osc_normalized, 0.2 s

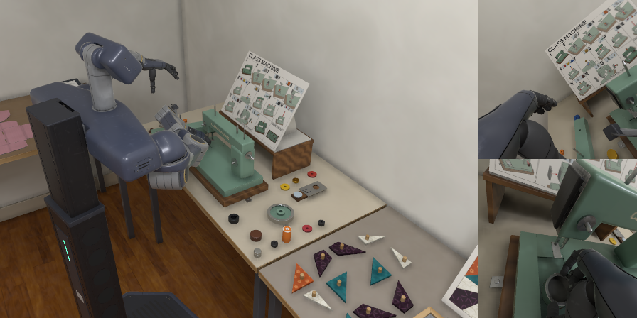R 525 217 840, 14 16 -98, 75 -66 0, 28, tips 16 18 107, 16 77 108, 7 45 63, -10 43 56, -22 42 51. L 501 380 1104, 29 -8 -95, -94 16 -30, 96, tips 15 12 123, 21 -106 124, 4 -106 125, -13 -107 122, -28 -104 102. Base. Camera -485 -1060 1879, 58 59 -56, 71 -70 1

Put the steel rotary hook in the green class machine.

[-0.001, -0.001, -0.008, 0.000, 0.000, 0.000, 0.72, 0.000, 0.000, 0.000, 0.006, -0.004, -0.002, 0.000, 0.000, 0.000, 0.000, 0.000, 0.000, 0.000, 0.000, 0.000, 0.000, 0.000, 0.000, 0.000, 0.000, 0.000, -1.00, 0.000, 0.000, 0.000, 0.000, 0.000, 0.000, 0.000, 0.000, 0.000, 0.000, 0.000, 0.000, 0.000, 0.000, 0.000, 0.000, 0.000, 0.000]
